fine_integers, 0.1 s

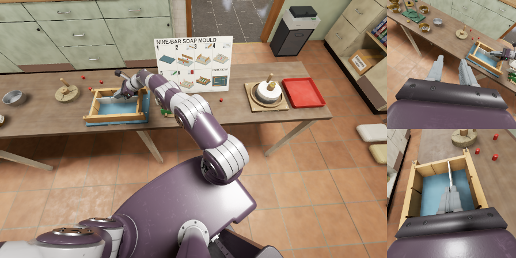R 712 0 81, 42 72 -55, 86 -51 0, 3. L 437 404 390, 82 -6 -57, -9 -100 -1, 39. Base. Camera -4 -35 770, 39 -26 -88, -56 -83 0
71208,-35,8076,-20931,-11983,-11275,298,43662,40446,38997,27519,-1268,14508,3938,0,0,0

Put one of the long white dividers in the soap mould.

71223,-25,8044,-20927,-11981,-11270,1798,43696,40446,38982,27518,-1274,14525,3938,-2,-6,2
